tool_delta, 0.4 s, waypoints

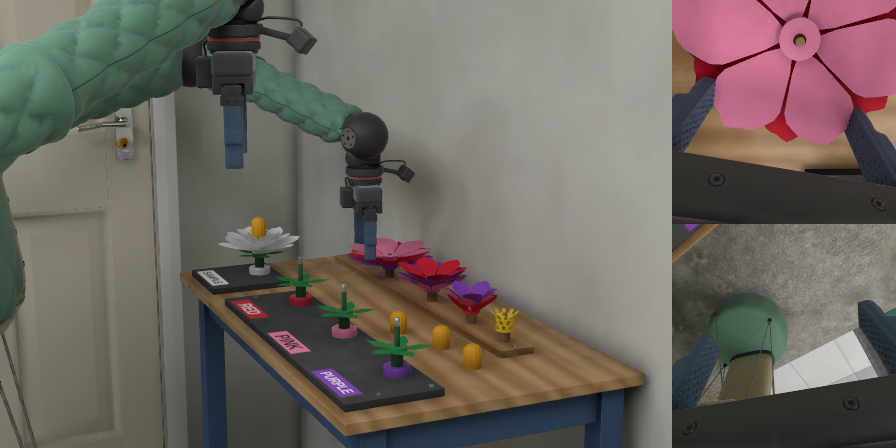R -122 203 1345, 0 100 0, 4 0 -100, 110. L 50 491 2043, 0 100 0, 15 0 -99, 102. Camera 565, 0 21 98, 100 1 0

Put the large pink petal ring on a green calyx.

R500500500500500500500 L500501483500500500488
